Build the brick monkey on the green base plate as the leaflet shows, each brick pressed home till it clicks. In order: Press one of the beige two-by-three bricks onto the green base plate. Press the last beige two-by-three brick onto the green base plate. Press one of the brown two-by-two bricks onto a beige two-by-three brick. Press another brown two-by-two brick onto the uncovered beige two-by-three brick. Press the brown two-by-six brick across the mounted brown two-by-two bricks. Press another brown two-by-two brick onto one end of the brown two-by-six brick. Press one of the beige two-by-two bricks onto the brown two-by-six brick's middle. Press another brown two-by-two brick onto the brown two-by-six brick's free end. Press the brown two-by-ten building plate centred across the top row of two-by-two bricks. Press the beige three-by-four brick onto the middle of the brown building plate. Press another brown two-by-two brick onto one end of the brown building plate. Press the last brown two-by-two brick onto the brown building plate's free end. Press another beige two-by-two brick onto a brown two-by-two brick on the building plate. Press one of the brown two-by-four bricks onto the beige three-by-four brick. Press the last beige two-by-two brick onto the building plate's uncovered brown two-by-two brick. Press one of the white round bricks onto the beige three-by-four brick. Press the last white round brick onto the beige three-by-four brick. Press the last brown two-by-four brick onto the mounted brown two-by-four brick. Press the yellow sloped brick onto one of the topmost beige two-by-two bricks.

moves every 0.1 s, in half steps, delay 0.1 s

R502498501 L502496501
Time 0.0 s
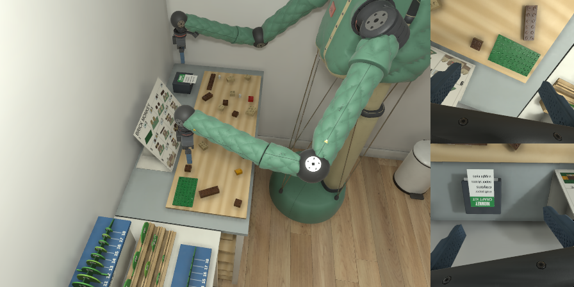C550 R451768637500600500508500400110e564759672 L468775470500600500508500400110e583723414

B500502499
B501506498
L502496501 B502511496
R502496500 B502517494
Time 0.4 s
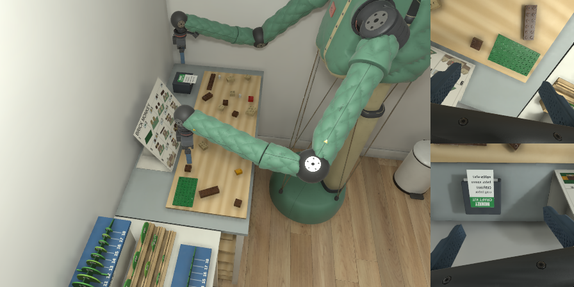C550 R451768636500600500508500400110e564759670 L468775469500600500507500400110e582723412

B503523492
B504529490
B505534488
B505539486
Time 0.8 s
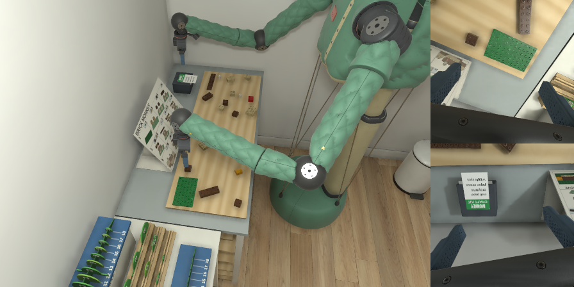C550 R452768630500600500505500400110e567759661 L464775463500600500505500400110e576723403

B506543484
B506547483
B507551482
B508554481
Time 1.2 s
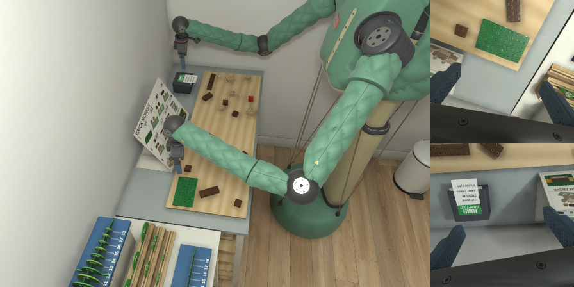C550 R454768621500600500500500400110e570759646 L458775454500600500500500400110e567723388

B508555480
B508558479
B508560479
B509562478
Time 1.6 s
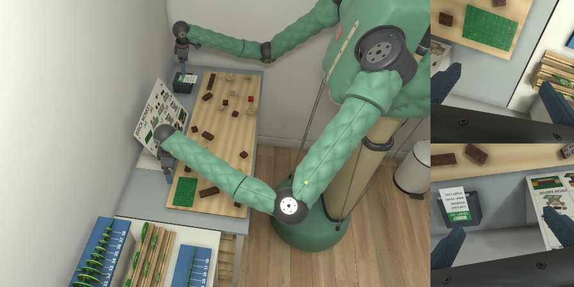C550 R456768609500600500494500400110e573759628 L449775442500600500494500400110e555723370

B509561478
B509559479
B508559479
B508558479
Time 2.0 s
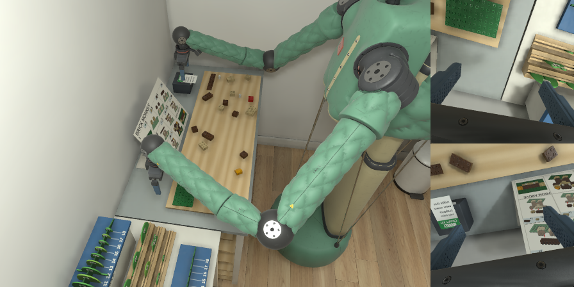C550 R457768597500600500488500401110e575759608 L440775430500600500487500401110e540723352

B508554480
B508553481
B507548483
B506546484
